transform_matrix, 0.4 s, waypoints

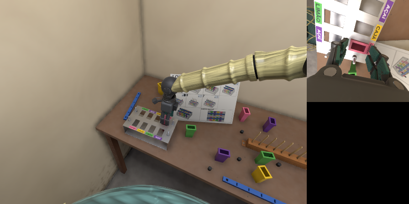R 648 154 126, 1 1 -100, 100 -4 0, 61. Base. Camera 126 31 780, 66 26 -71, 37 -93 0
matrix: 0.043 0.999 0.005 0.648 0.999 -0.043 0.006 0.154 0.007 0.005 -1.000 0.126; gripper: 0.061
base: 0.000 0.000 0.000

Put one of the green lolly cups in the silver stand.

matrix: -0.109 0.994 0.000 0.655 0.994 0.109 0.005 0.080 0.005 0.000 -1.000 0.153; gripper: 0.053
base: 0.000 0.000 0.001
